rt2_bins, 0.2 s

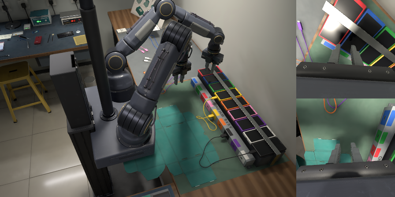R 382 119 143, 0 0 -100, 98 19 0, 26. L 589 161 141, 0 0 -100, 51 -86 0, 26. Base. Camera -44 -775 998, 19 68 -71, 96 -28 -2

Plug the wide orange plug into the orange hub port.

0 128 126 128 129 128 128 195 128 126 128 129 128 128 195 125 138 128
